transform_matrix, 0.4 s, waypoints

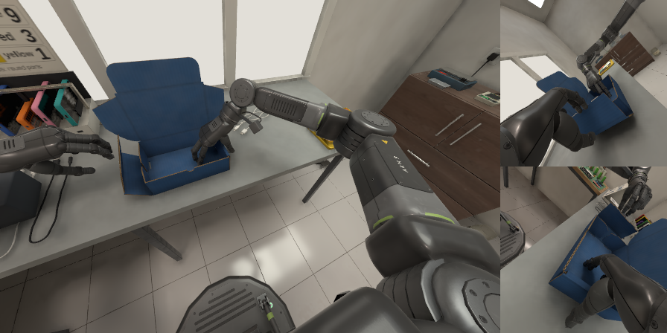R 554 -114 18, 4 -2 -100, -7 100 -3, 96, tips 15 -12 123, 24 106 124, 6 106 125, -10 40 66, -22 39 59. L 541 167 114, 24 -51 -83, -12 83 -54, 47, tips 15 -16 124, 24 -78 125, 6 -78 125, -10 -40 66, -21 -39 60. Base. Head -24 40. Camera 184 -34 447, 53 -31 -79, -40 -91 9
right matrix: -0.997 -0.068 0.042 0.554 -0.069 0.997 -0.024 -0.114 -0.040 -0.027 -0.999 0.018; gripper: 0.096; thumb: 0.015 -0.012 0.123; index: 0.024 0.106 0.124; middle: 0.006 0.106 0.125; ring: -0.010 0.040 0.066; little: -0.022 0.039 0.059
left matrix: -0.964 -0.119 0.237 0.541 -0.228 0.830 -0.508 0.167 -0.137 -0.544 -0.828 0.114; gripper: 0.047; thumb: 0.015 -0.016 0.124; index: 0.024 -0.078 0.125; middle: 0.006 -0.078 0.125; ring: -0.010 -0.040 0.066; little: -0.021 -0.039 0.060
base: 0.000 0.000 0.000
head: -0.420 0.699

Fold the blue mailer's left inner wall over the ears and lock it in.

right matrix: -0.997 -0.067 0.038 0.554 -0.069 0.996 -0.061 -0.116 -0.034 -0.063 -0.997 0.012; middle: 0.005 0.105 0.126; little: -0.022 0.040 0.059
left matrix: -0.976 -0.031 0.216 0.546 -0.170 0.727 -0.665 0.128 -0.136 -0.686 -0.715 0.074; little: -0.021 -0.039 0.059
